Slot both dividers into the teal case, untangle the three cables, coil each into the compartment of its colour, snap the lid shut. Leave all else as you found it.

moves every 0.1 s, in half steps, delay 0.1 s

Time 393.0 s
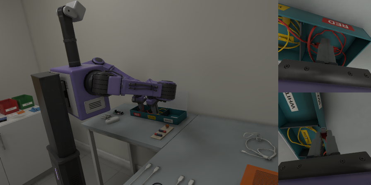C515 R515624565511597522439524425014e524559472 L492633603511599513418502557000e417534619

L521524482
hold
hold
L502502499
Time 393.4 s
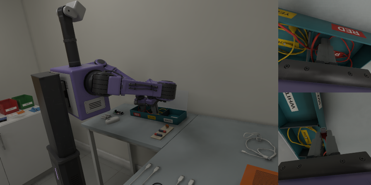C515 R515624565511597522439524425014e524559472 L495636600511599513418501558000e422537616

hold
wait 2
L496478501500504500500
L490456503501506502500
L483426507502510499500
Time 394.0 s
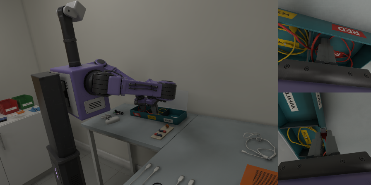C515 R515625565511597522439524425014e524559472 L495635600511599513419502559000e422537616

L477408509502510499500
L468394511503512498500
L455392513505514496500
L427402518505520494500
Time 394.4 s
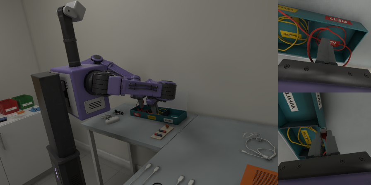C515 R515624565511597522439524425014e524559472 L492621602513598514422502563000e416529619

L402418524504526492500
L393440523504526492500e368464539
L401460520503524493500
L413472516501520494500
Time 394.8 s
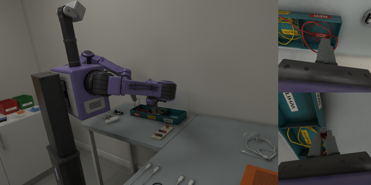C515 R515624565511597522439524425014e524559472 L478609605519597514431503572000e399519624

L419478514502520496500
L421482513502518496500
L419484512502518496500
L419486512502518496500
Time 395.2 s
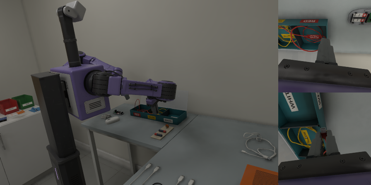C515 R515625565511597522439524425014e524559472 L465605608524596513439504579000e382518628

L417486511502518496500
L400490508502522499500
L380494505501526502500
L378496499494530509500
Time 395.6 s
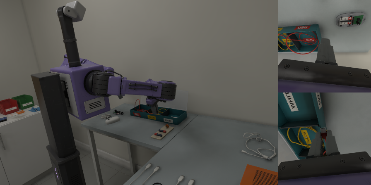C515 R515625566511597522439524425014e524559472 L451603610527596511448505585000e364520628

L391498493488528514500
L427500491485522513500
hold
L485502496
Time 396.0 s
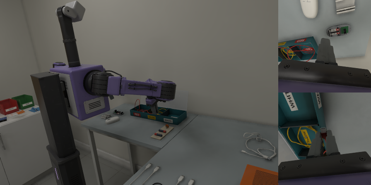C515 R515624566511597522439524425014e524559472 L435603610523597503460507591000e343533623

hold
hold
hold
hold
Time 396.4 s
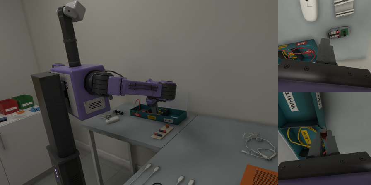C515 R515624565511597522439524425014e524559472 L434603609522598501461508592000e341535622

hold
R491488521499484496500
R480478544499466491500
R472468574498444484500
R471468596498426477500
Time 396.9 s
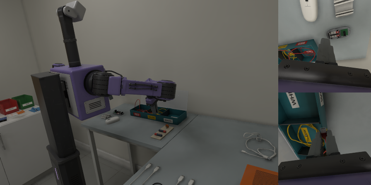C515 R514623568511597523444525421014e524558474 L434603609521598501461507592000e341535622

R473472613500408470500
R475480622501394464500
R478488622502380459500
R477494618500370456500
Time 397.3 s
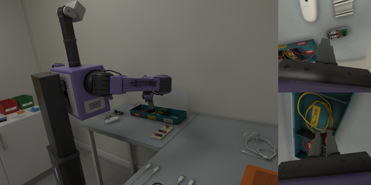C515 R510619584513595527487528405014e522554488 L434603610521598501461508592000e341535622

R478498610499364451500
R477502601498362450500
R475506592498360447500
R470512581497360445500
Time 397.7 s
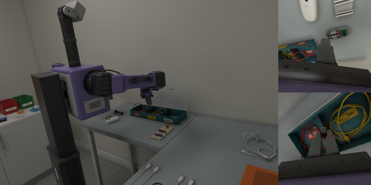C515 R507618601514593535558521421014e516551501 L434603610521598501461508592000e341535622

R467516571496362444500
R463518561496364444500
R459522552496366444500
R456524542494368445500
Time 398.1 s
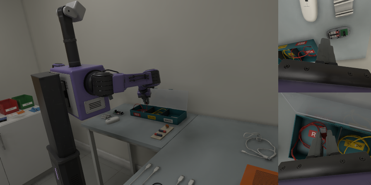C515 R502621613511590543598496482014e510550510 L434603610521598501461508592000e341535622

R457528533493372446500
R457530526491376450500
R461534518489384451500
R464538511489392454500
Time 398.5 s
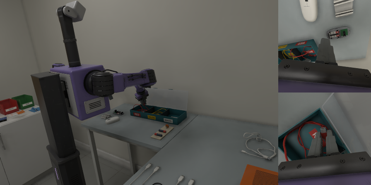C515 R495625619507589545582469548014e505550516 L434603610522598501461508592000e341535622

R469542505490402455500
R474542499492416461500
R483530497493442473500
R490518497497466485500
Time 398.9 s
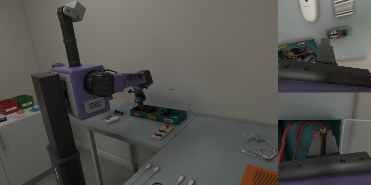C515 R490631621504590543536459584014e500552519 L434603610522598501461508592000e341535622

hold
hold
R500500500
hold
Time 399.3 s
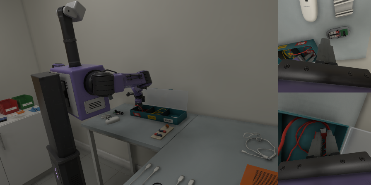C515 R489633620504591542521459589014e499553520 L434603610522598501461508592000e341535622

hold
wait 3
R498506501499494496500
R497512502500488493500
R496518501499486491500
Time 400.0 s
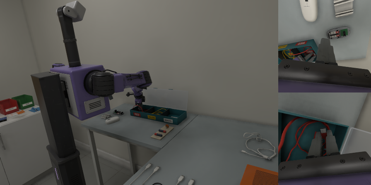C515 R489634621504591542519459589014e499553520 L434603610522598501461508592000e341535622

R496518501498486494510
R497514500496490495507
hold
hold
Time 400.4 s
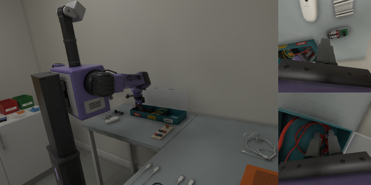C515 R488636621504591541511459591021e497554521 L434603610522598501461508592000e341535622

R500496500500500500500
R502478499501504502500
R503454498501508504500
R505422494499518508500
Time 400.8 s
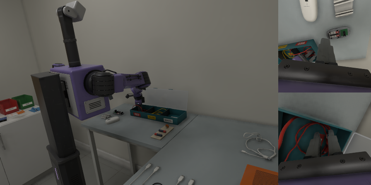C515 R488635621504591540512459591021e497554521 L434603610522598501461508592000e341535622

R505398489497526512500
R505380484494532512500
R507376475491536511500
R508382467490536510500
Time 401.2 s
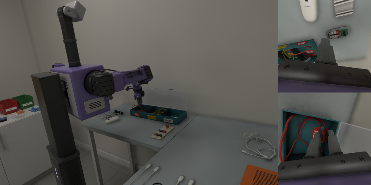C515 R489620619505592539526462589021e501545519 L434603610522598501461508592000e341535622

R510396463491536509500
R508426470495526506500
hold
hold
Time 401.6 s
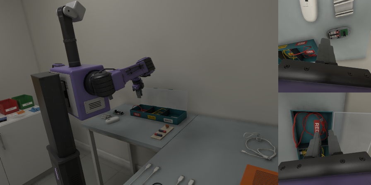C515 R490605614507594534542466584021e505534516 L434603609522598501461508592000e341535622

hold
hold
hold
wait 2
R502500499
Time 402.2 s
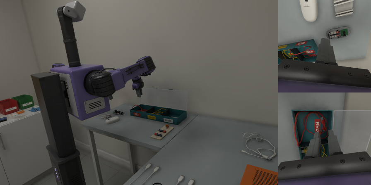C515 R491603614507594534544467584021e505533515 L434603610522598501461508592000e341535622

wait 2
R520518493497508507491
R541540488492518513500
R563568481489528518500
R572584480486532522500
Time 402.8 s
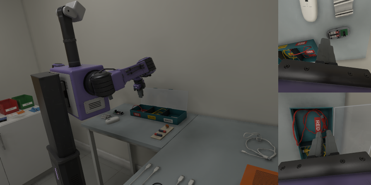C515 R494607613505595531549470582012e506534515 L434603609522598501461508592000e341535622

R563594484489526518500
R545594490492518513500
R524590495
R510582497
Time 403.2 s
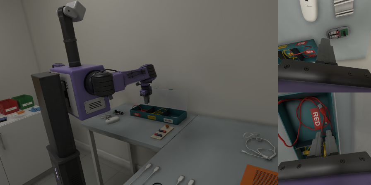C515 R503621610499597525562481576012e506544515 L434603610522598501461508592000e341535622

R504558499
R502534499
hold
hold
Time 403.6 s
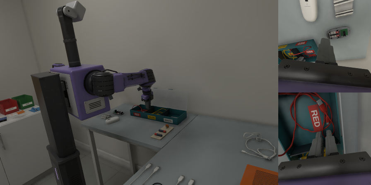C515 R504630610499597525563481575012e504550516 L434603610522598501461508592000e341535622

hold
hold
R500520500
R500538500500502500500
R500550500
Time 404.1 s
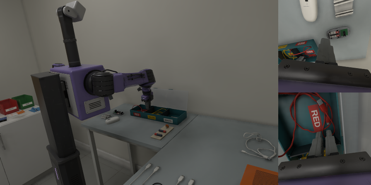C515 R504630610499597525563481575012e504551517 L434603610522598501461508592000e341535622

R500548500
R500534500
hold
hold
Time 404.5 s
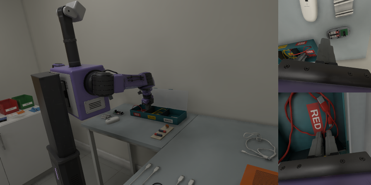C515 R504638610499597525564481575012e501555518 L434603610522598501461508592000e341535622

hold
R500502500500500500488
hold
hold
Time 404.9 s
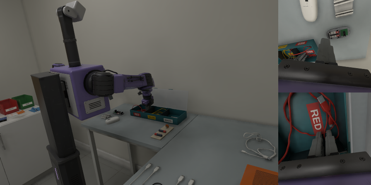C515 R504638610499597525564481575007e501556518 L434603609522598501461508592000e341535622

hold
hold
hold
hold
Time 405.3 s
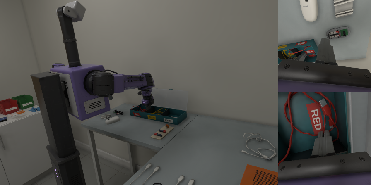C515 R504639610499597525564481575002e501556518 L434603609522598501461508592000e341535622

hold
R496490491497490500500
R487480482493480497500
R481480474490466497500
R473484470489458495500
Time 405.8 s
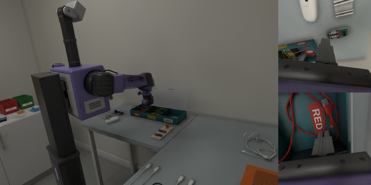C515 R503637609499597524561481577002e502555517 L434603610522598501461508592000e341535622

R472492468489452495500
R472498468492450496500
R476500473492450496500
R479502478494450495500
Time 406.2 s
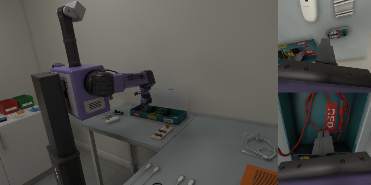C515 R499636605497598518540485590002e504552516 L434603610522598501461508592000e341535622

R481502481494448495500
R483502483495448496500
R484502485496448495500
R485502486496452495500
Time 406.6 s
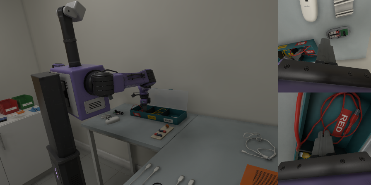C515 R496636602495599514514487598002e504551516 L434603610522598501461508592000e341535622

R489502488498464497500
hold
hold
hold
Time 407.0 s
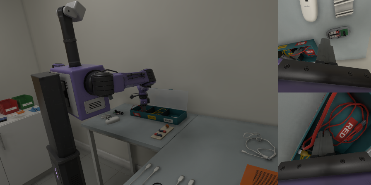C515 R494636600494599511492488599002e504550516 L434603610522598501461508592000e341535622

hold
hold
R498502497493510497500
R494506492489518495500
R490508490485526493500
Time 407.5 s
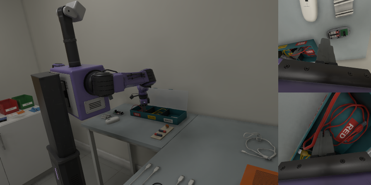C515 R494636599494599511492489599002e504550516 L434603610522598501461508592000e341535622

R489510488485528493500
R493506490489522495500
R495504494493514497510
R499502496497506500507
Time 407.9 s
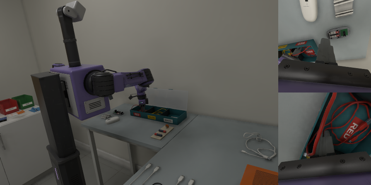C515 R493638598498600504505496600002e501550519 L434603610522598501461508592000e341535622

hold
R500500500
R500496500
R500478503503502500500
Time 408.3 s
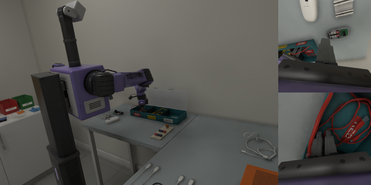C515 R493638597498600502508498600009e501550519 L434603610522598501461508592000e341535622

R500456507506506501515
R501434509510512500500
R501418509513520501500
R498402511516528498500
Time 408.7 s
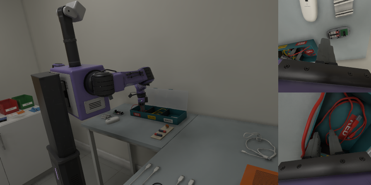C515 R493633598498600505510495599024e503547518 L434603610522598501461508592000e341535622

R494392512519534499500
R484402509518538497500
R474420509516540498500
R465442506515542497500
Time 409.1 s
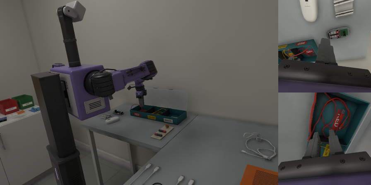C515 R492617600501599514526486595024e507538514 L434603610522598501461508592000e341535622

R455458503513544498500
R450468502512546496500
R450474502512542496500e489482508
R461482501508532497500e490490507
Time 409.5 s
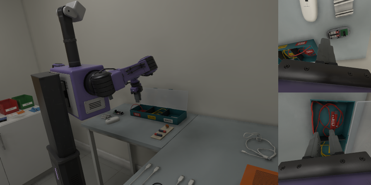C515 R486609601507598521547479586024e507532513 L434603610522598501461508592000e341535622

hold
hold
hold
hold
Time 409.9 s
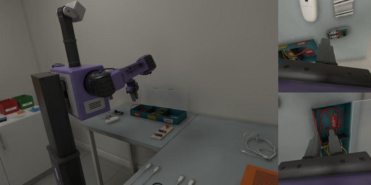C515 R481607601511597523558475578024e506531514 L434603610522598501461508592000e341535622

hold
R496520491502504499500
R493540483502506499500
R493558483500508497500
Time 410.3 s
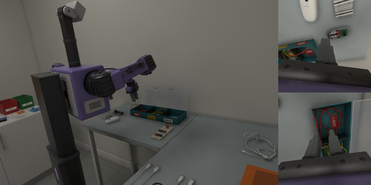C515 R481608601512597523559475577024e506531514 L434603610522598501461508592000e341535622

R498560487
R498546494499504498500
R500526497
hold
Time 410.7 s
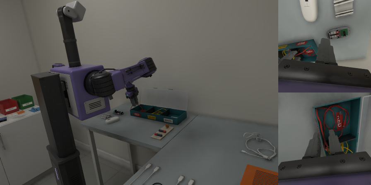C515 R480617599513596523561474575024e506535515 L434603610522598501461508592000e341535622

hold
hold
R500500500500500500476
hold
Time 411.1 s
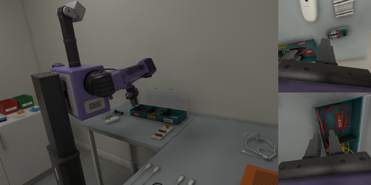C515 R480618599513597522561474575024e506535515 L434603610522598501461508592000e341535622

hold
hold
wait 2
R519500513503506500500
R537502527505512504500
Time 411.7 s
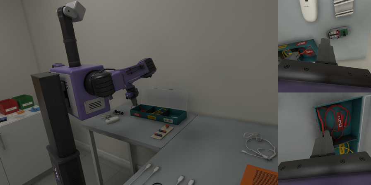C515 R480618599513597522561474575002e506536515 L434603610522598501461508592000e341535622

R555510542508520504500
R565518549509524506500
R566530551511528505500
R567538548514530505500
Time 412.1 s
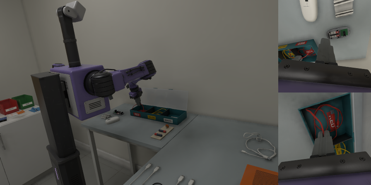C515 R488619605513596524569473567002e506538516 L434603610522598501461508592000e341535622

R561546543514532505500
R555552539514532505500
R545554531512528503500
R536556526511524502500
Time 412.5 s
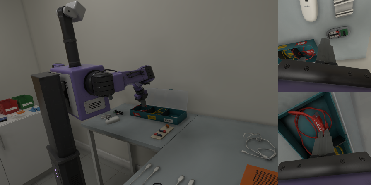C515 R498626612515595528580472553002e503546518 L434603610522598501461508592000e341535622

R526554518510520503500
R519552513507516503500
R513538508504512502500
hold
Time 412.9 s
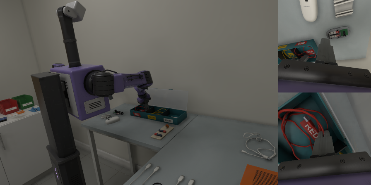C515 R502635615517594531585471543002e500553519 L434603610522598501461508592000e341535622

hold
hold
hold
hold
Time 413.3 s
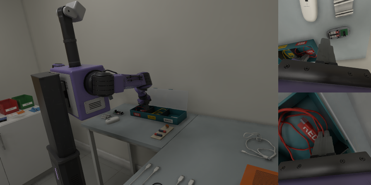C515 R502636615517594531586471541002e499555520 L434603610522598501461508592000e341535622

hold
R506504501503502500500
R510506500504506502511
R510506500
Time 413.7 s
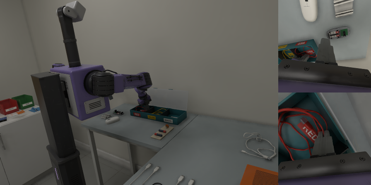C515 R503637615517593531587470540004e499555520 L434603610522598501461508592000e341535622

R506506498
hold
hold
hold
